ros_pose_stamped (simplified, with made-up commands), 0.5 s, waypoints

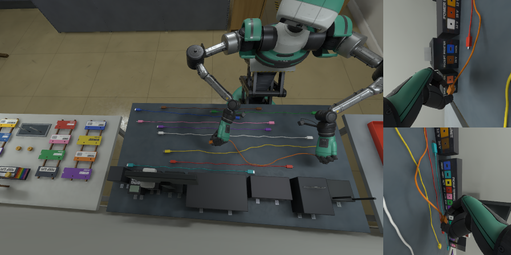R 597 -379 83, 18 -67 -72, 96 26 0, 4, tips 15 33 124, 16 60 125, 7 45 64, -10 42 57, -22 42 51. L 667 161 84, 34 61 -72, -88 48 0, 3, tips 14 -35 125, 15 -61 126, 7 -45 63, -10 -43 56, -22 -42 51. Base. Camera 906 -398 939, -41 -11 -91, -7 99 -8
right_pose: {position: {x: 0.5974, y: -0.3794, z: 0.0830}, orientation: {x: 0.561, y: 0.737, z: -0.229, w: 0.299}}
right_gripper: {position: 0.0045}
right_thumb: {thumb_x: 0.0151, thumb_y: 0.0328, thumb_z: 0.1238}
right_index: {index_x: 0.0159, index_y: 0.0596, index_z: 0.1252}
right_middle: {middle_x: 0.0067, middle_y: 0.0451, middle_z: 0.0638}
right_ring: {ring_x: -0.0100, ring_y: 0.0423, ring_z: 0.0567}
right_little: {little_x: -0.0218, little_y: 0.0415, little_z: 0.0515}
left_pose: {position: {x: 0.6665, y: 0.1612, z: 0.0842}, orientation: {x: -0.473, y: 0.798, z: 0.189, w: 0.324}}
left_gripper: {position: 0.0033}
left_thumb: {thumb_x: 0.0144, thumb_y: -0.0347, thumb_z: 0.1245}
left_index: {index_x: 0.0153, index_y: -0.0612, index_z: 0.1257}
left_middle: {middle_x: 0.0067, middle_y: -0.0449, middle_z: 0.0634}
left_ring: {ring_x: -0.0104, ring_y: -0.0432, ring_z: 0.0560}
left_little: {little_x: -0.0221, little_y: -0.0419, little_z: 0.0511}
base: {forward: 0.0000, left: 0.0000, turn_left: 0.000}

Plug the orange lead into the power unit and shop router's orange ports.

right_pose: {position: {x: 0.6289, y: -0.3071, z: 0.0913}, orientation: {x: 0.408, y: 0.832, z: -0.168, w: 0.336}}
right_gripper: {position: 0.0000}
right_thumb: {thumb_x: 0.0160, thumb_y: 0.0403, thumb_z: 0.1219}
right_index: {index_x: 0.0172, index_y: 0.0523, index_z: 0.1231}
right_middle: {middle_x: 0.0066, middle_y: 0.0450, middle_z: 0.0628}
right_ring: {ring_x: -0.0100, ring_y: 0.0433, ring_z: 0.0557}
right_little: {little_x: -0.0210, little_y: 0.0407, little_z: 0.0522}
left_pose: {position: {x: 0.6784, y: 0.1613, z: 0.0941}, orientation: {x: -0.344, y: 0.861, z: 0.134, w: 0.349}}
left_gripper: {position: 0.0000}
left_thumb: {thumb_x: 0.0153, thumb_y: -0.0431, thumb_z: 0.1223}
left_index: {index_x: 0.0164, index_y: -0.0519, index_z: 0.1225}
left_middle: {middle_x: 0.0066, middle_y: -0.0449, middle_z: 0.0636}
left_ring: {ring_x: -0.0108, ring_y: -0.0428, ring_z: 0.0555}
left_little: {little_x: -0.0214, little_y: -0.0411, little_z: 0.0518}
base: {forward: -0.0001, left: 0.0000, turn_left: 0.000}
